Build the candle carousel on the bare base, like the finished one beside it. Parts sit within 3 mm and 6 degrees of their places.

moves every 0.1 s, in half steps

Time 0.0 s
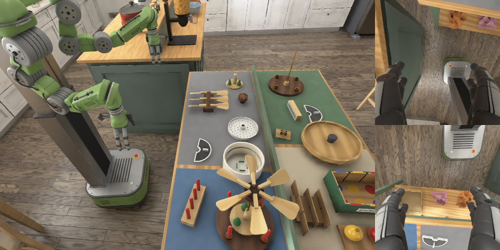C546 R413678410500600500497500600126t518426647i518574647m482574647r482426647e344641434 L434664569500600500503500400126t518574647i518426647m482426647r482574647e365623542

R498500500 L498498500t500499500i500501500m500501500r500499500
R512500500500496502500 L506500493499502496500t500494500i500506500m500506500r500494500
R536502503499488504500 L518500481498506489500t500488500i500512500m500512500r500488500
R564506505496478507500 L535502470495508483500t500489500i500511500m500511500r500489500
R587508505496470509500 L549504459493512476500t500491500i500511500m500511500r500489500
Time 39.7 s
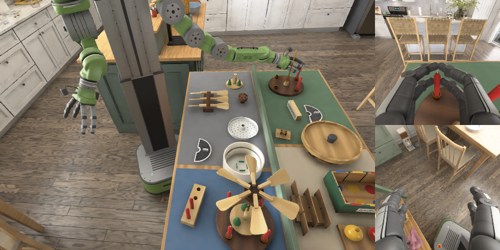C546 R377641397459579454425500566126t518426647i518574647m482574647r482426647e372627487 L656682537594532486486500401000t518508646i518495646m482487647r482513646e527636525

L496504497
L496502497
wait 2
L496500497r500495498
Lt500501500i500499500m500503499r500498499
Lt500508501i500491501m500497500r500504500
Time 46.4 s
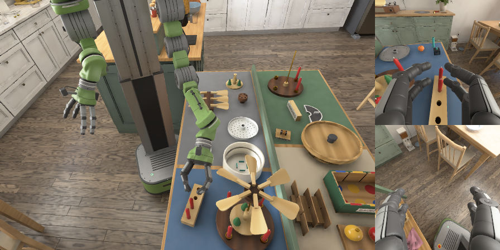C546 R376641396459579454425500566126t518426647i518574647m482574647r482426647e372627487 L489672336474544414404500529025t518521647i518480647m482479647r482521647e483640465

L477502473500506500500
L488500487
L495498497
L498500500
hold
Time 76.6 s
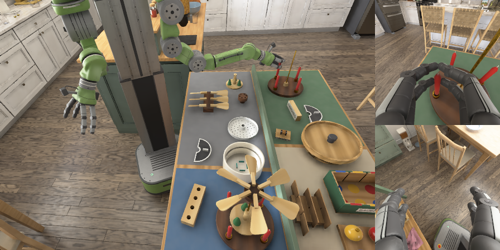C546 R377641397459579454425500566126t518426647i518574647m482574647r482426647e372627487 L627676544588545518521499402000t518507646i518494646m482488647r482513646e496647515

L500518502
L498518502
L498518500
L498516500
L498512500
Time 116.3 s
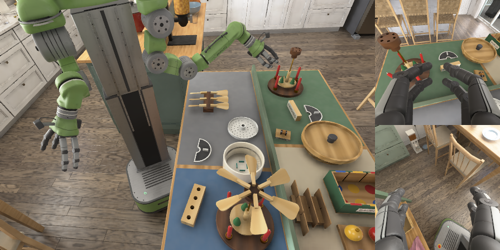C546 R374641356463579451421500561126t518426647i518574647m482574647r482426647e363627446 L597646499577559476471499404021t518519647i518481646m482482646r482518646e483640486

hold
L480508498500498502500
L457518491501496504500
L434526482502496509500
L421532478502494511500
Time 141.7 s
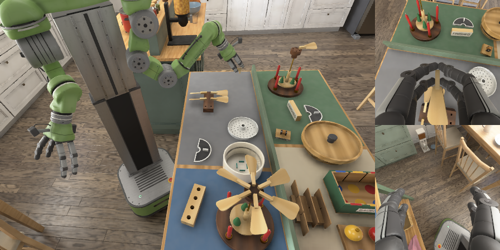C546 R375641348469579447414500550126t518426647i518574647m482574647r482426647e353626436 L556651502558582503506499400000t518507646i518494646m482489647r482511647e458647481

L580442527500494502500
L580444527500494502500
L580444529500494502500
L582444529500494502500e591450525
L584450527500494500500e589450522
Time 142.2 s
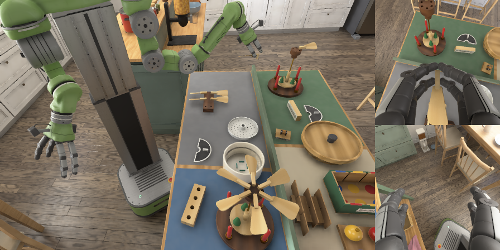C546 R375641348469579447414500550126t518426647i518574647m482574647r482426647e353627436 L579636510555584505512498401000t518507646i518494646m482489647r482511647e485633489

L587460526500494500500
L592468527500494502500
L594476527500494502500
L594484527502494500500
L594490527502494500500
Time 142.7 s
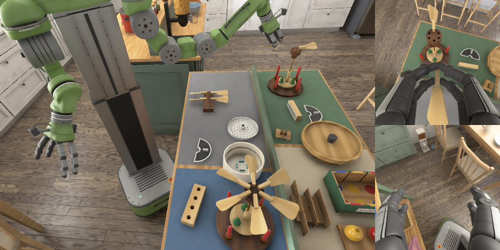C546 R375641348469579447414500550126t518426647i518574647m482574647r482426647e353627436 L605629518551586508517499402000t518507646i518494646m482489647r482511647e506615495

L596490528500494500500
L594492527500494500500
L585498525500494500500
L571504521500494500500
L544518513
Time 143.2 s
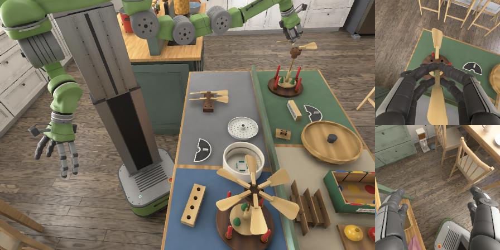C546 R375641348469579447414500550126t518426647i518574647m482574647r482426647e353627436 L628628524548587509523498403000t518507646i518494646m482489647r482511647e523589498

L515534507
L500538502
L498524502
L498514502
hold
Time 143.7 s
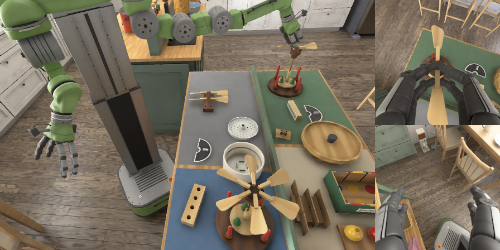C546 R375641348469579447414500550126t518426647i518574647m482574647r482426647e353627436 L630635525549587510523498403000t518507646i518494646m482489647r482511647e524589499

L496502501
hold
hold
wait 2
L494496501
L492496500
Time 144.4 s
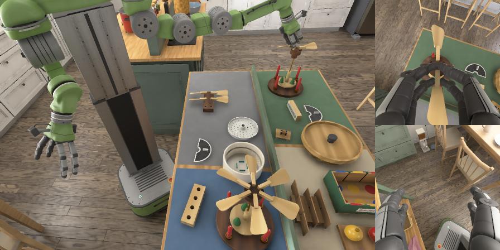C546 R375641348469579447414500550126t518426647i518574647m482574647r482426647e353627436 L629636525549587510523498403000t518507646i518494646m482489647r482511647e524590499

L492496500
L492496498
hold
hold
L498498502
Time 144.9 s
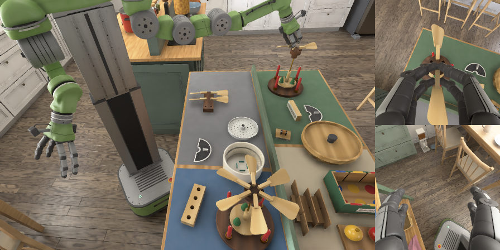C546 R375641348469579447414500550126t518426647i518574647m482574647r482426647e353627436 L629635524549587510523498403000t518507646i518494646m482489647r482511647e524591498

L498500502
L496502501
L496504499
L496506499
L496506499
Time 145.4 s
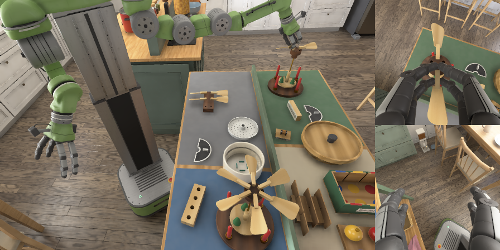C546 R375641348469579447414500550126t518426647i518574647m482574647r482426647e353627436 L629637524549587510523498403000t518507646i518494646m482489647r482511647e524591499

L496504501
hold
hold
hold
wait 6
L494504499
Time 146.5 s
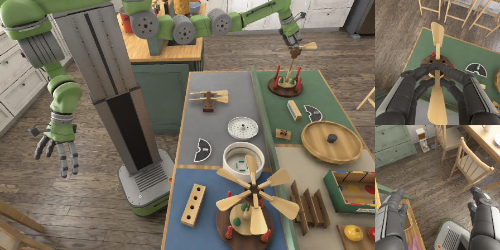C546 R375641348469579447414500550126t518426647i518574647m482574647r482426647e353627436 L629638525549587510523498403000t518507646i518494646m482489647r482511647e524592499

L494510499
L496514501
L496512501
L496506501
hold
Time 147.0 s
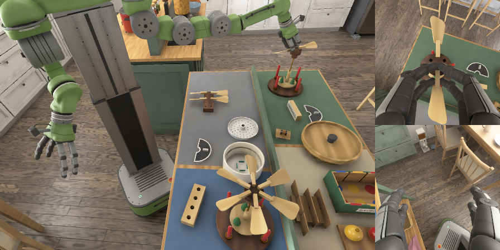C546 R375641348469579447414500550126t518426647i518574647m482574647r482426647e353627436 L629641524549587510523498403000t518507646i518494646m482489647r482511647e523594498

hold
hold
Lt500501499i500500499m500504498r500496498
Lt500505500i500494500m500499499r500501499
Lt500508501i500491501m500495500r500504500
Lm500495500r500504500
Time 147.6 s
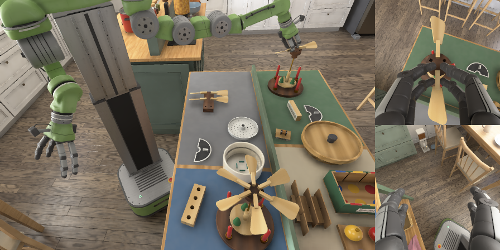C546 R375641348469579447414500550126t518426647i518574647m482574647r482426647e353627436 L629641525549587510523498403009t518513646i518488646m482487647r482514647e524594499

Li500495501
hold
hold
L496494499
L496476499
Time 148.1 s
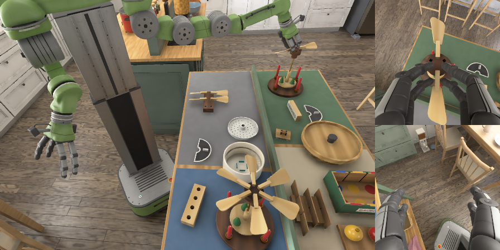C546 R375641348469579447414500550126t518426647i518574647m482574647r482426647e353627436 L629640524549587510523498403014t518515647i518485647m482484647r482516647e524594498

L492456498
L476452495500502498500
L457462489501506496500
L432482482501510494500
L411500476501512494500
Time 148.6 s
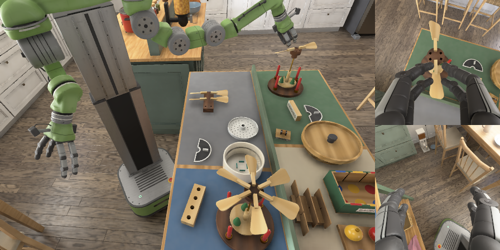C546 R375641348469579447414500551126t518426647i518574647m482574647r482426647e353627436 L618632521553585508518499402014t518515647i518485647m482484647r482516647e517603497

L400516471501514496500
L402526472501512496500
L405540475500512498500
L409548475500510502500
Re500498500 L411552478499510504500e429566486
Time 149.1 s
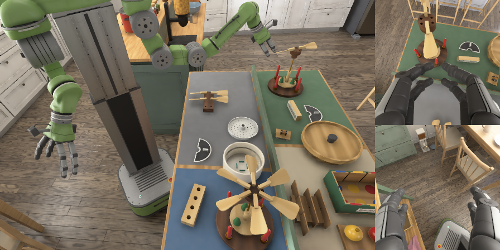C546 R375641348469579447414500551126t518426647i518574647m482574647r482426647e353627436 L593641513556583503507499400014t518515647i518485647m482484647r482516647e496626493

L413554478499510504500
L413554476500510502500
L411554476500510502500
L411554476500508502500
L411554476500508502500
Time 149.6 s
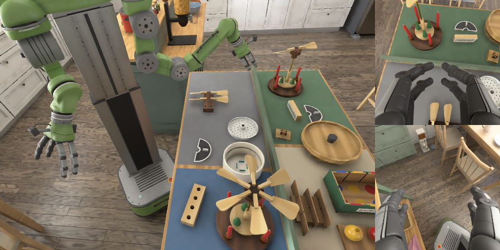C546 R375641348469579447414500550126t518426647i518574647m482574647r482426647e353626436 L569656506555583499499500400014t518515647i518485647m482484647r482516647e473641487

L411554478500506502500
L410554480500506502500
L412554480
L413554478500504500500
Re500498500 L411554478500504500500e403522466
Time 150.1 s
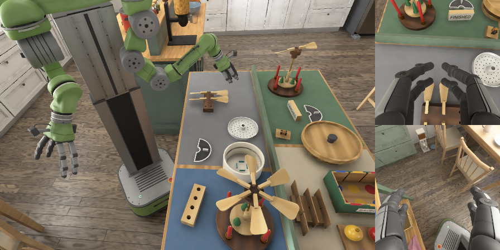C546 R375641348469579447414500550126t518426647i518574647m482574647r482426647e353626436 L545670500555583497494500400014t518515647i518485647m482484647r482516647e447649478

L412552480500504500500
L416554481
L422554482500502500500
L444552486
L469546494
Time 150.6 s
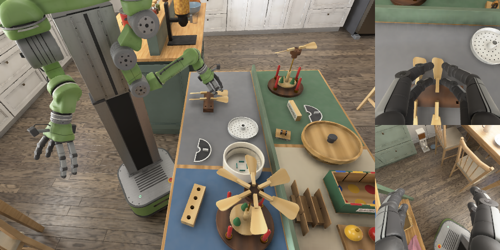C546 R374641348469579447414500550126t518426647i518574647m482574647r482426647e353626437 L526684495556583496492500400014t518515647i518485647m482484647r482516647e424650468

L488534498
L498520500
L500510500
L500504502498502500500
hold
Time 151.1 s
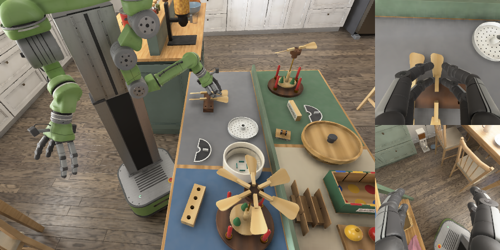C546 R375641348469579447414500550126t518426647i518574647m482574647r482426647e353626437 L525689495556583495491500400014t518515647i518485647m482484647r482516647e421650467

L500500500500500500500
hold
hold
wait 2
L502500500
L504502501
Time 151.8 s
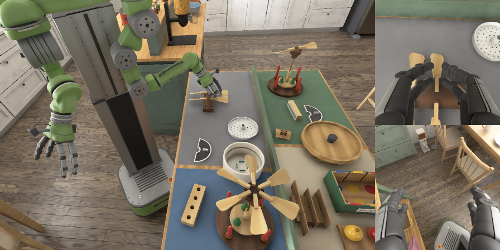C546 R375641348469579447414500550126t518426647i518574647m482574647r482426647e353626437 L526689495556583495491500400014t518515647i518485647m482484647r482516647e422650467

hold
hold
L500516502t500501500i500499500
L500532502t500503500i500497500m500498500r500503500
L500530500i500497500
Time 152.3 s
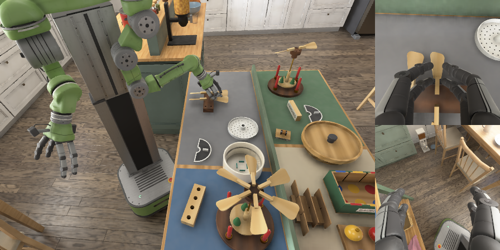C546 R375641348469579447414500550126t518426647i518574647m482574647r482426647e353626437 L526693495555583495491500400018t518517647i518483647m482483647r482517647e422650467

L500522500m500498500r500502500
L500514502
L500510502
hold
L500502500
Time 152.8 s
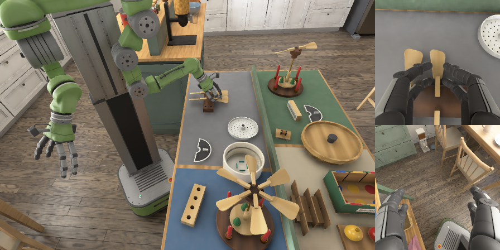C546 R375641348469579447414500550126t518426647i518574647m482574647r482426647e353626437 L526696496556583495491500400020t518518647i518482647m482482647r482518647e421651467

hold
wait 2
Lt500494500i500505500m500505500r500495500
hold
Lt500494500i500505500m500506500r500495500
Lt500494500i500505500m500506500r500494500
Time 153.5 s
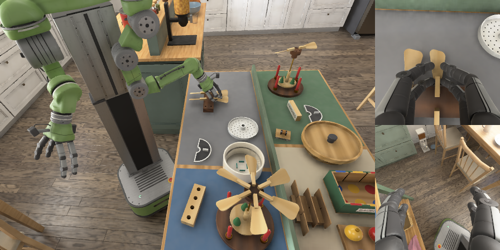C546 R375641348469579447414500550126t518426647i518574647m482574647r482426647e353626437 L526697496556583495491500400009t518512647i518487647m482487647r482513647e421651467

Lt500494500i500505500m500506500r500495500
Lt500494500i500505500m500501500r500497500
Lt500495500i500506500r500499499
Li500506500
Lt500497498i500505497m500508497r500492497
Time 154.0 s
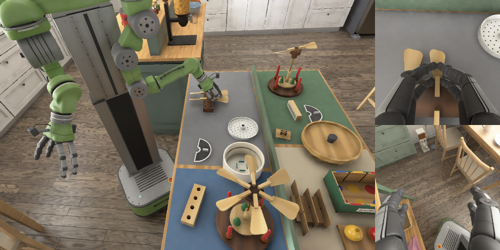C546 R375641348469579447414500550126t518426647i518574647m482574647r482426647e353626437 L526697495556583495491500400000t518506648i518492648m482488647r482512647e421651467

Lm500509497
Li500504497
hold
hold
L500480500
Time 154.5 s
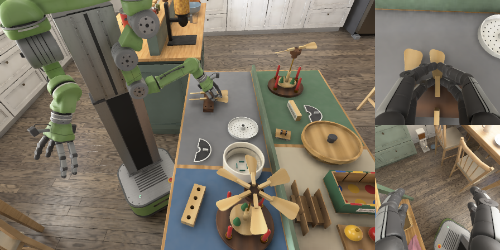C546 R375641348469579447414500550126t518426647i518574647m482574647r482426647e353626437 L526696495555583495491500400000t518505646i518492646m482489647r482512647e421651467

L500458500
L500438500
L506426499500502500500
L531424496500508498500
L559428492498512498500
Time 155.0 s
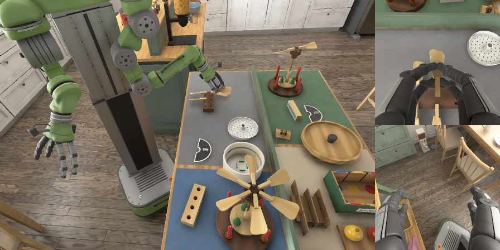C546 R374641348469579447414500550126t518426647i518574647m482574647r482426647e353626437 L531678495556582493488500401000t518505646i518492646m482490647r482512647e426649469

L576438489496516497500
L582450490498518498500i500503498
L569462492498516498500e574500529
L549470492498510498500e553500519
L529480496498506498500i500504499e533498511
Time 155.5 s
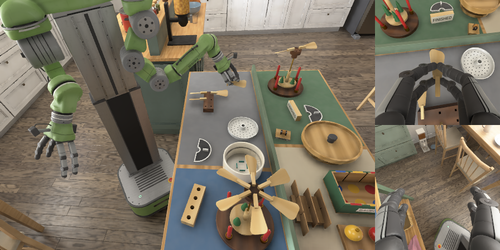C546 R375641349469579447414500550126t518426647i518574647m482574647r482426647e353626436 L549667492556581485475499403000t518505646i518492646m482490647r482512647e446649478

L515488497498504498500e515498505
L504494499e506500501
Le502502500
L500500500
hold
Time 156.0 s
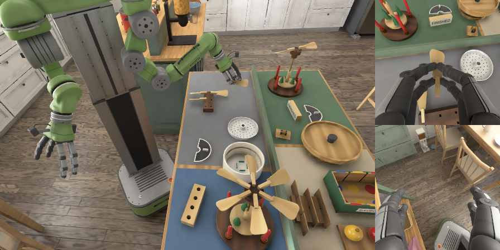C546 R375641348469579447414500550126t518426647i518574647m482574647r482426647e353626436 L550666492557581484474499403000t518505646i518492646m482490647r482512647e449649479

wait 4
L498498502
hold
L498498500
hold
hold
hold
B498503500
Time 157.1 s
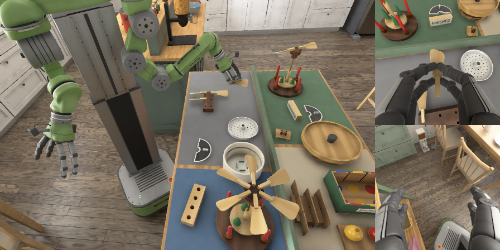C546 R375641348469579447414500550126t518426647i518574647m482574647r482426647e353626436 L550666492557581484474499403000t518505646i518492646m482490647r482512647e449649479

B493512500
B486525500
B480538500
B476546500
B473550500
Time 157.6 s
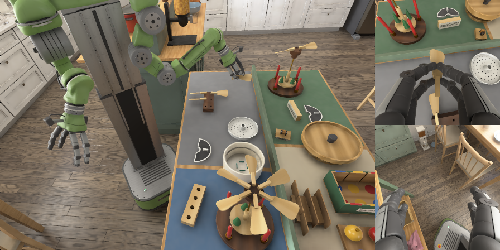C546 R383641362469579447414500550126t518426647i518574647m482574647r482426647e362626451 L559665506557581484474499403000t518505646i518492646m482490647r482512647e459649494

B473549500
Li500503498 B476545500
L491494492 B480537500
Lt500498499 B486525500
B494511500
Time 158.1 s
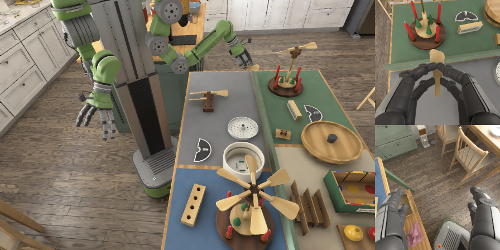C546 R398640386469578446414500551126t518426647i518574647m482574647r482426647e375627473 L573666529557581483474498403000t518505646i518492646m482490647r482512647e471649515

R494504491
hold
hold
hold
Li500504499
